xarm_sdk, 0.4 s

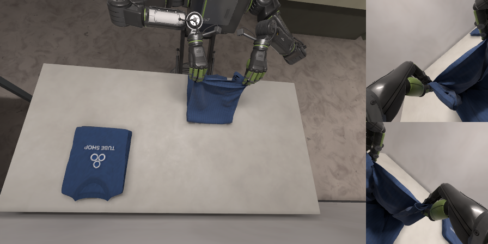R 461 -94 1073, 37 7 -93, 91 18 38, 1, tips 15 35 125, 20 52 126, 4 52 128, -13 47 122, -27 49 110. L 463 121 1075, 37 -5 -93, -91 16 -37, 1, tips 15 -38 126, 21 -54 127, 4 -53 127, -13 -47 122, -27 -49 110. Base. Camera 889 -236 1740, -31 9 -95, 0 100 10
right.set_servo_cartesian([461.2, -94.3, 1072.7, 157.8, 0.1, 101.0])
right.set_gripper_position(11)
right.move_thumb(14.7, 35.5, 125.2)
right.move_index(20.3, 51.9, 126.1)
right.move_middle(3.9, 51.6, 127.6)
right.move_ring(-13.0, 47.3, 121.7)
right.move_little(-27.2, 49.0, 109.6)
left.set_servo_cartesian([463.4, 120.7, 1075.4, -158.2, 0.7, -99.7])
left.set_gripper_position(8)
left.move_thumb(15.4, -37.5, 125.8)
left.move_index(21.0, -53.5, 126.5)
left.move_middle(4.2, -53.4, 127.2)
left.move_ring(-12.7, -46.9, 122.0)
left.move_little(-27.3, -49.2, 109.6)
base.move(0.0, 0.0, 0.0)

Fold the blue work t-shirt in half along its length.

right.set_servo_cartesian([468.5, -94.4, 1069.7, 158.1, 0.0, 101.0])
right.set_gripper_position(0)
right.move_thumb(17.0, 58.8, 116.6)
right.move_index(19.5, 37.3, 120.9)
right.move_middle(4.1, 40.6, 122.2)
right.move_ring(-13.0, 47.8, 121.6)
right.move_little(-27.1, 49.4, 109.6)
left.set_servo_cartesian([470.7, 120.8, 1072.3, -158.5, 0.6, -99.7])
left.set_gripper_position(0)
left.move_thumb(17.4, -62.9, 115.9)
left.move_index(19.6, -37.9, 120.3)
left.move_middle(4.5, -44.3, 122.8)
left.move_ring(-12.7, -47.6, 122.0)
left.move_little(-27.1, -49.6, 109.6)
base.move(-1.4, 0.0, 0.0)
